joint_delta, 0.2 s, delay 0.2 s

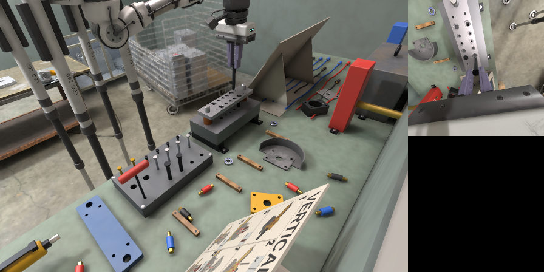R joints -65 105 79 108 73 96 59, 692 71 1068, 0 0 -100, -97 25 0, 15. Torso joints 668. Base. Camera 966 -596 1343, -41 67 -62, 87 48 -5

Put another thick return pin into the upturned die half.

R503499502505502497494495 B500500500
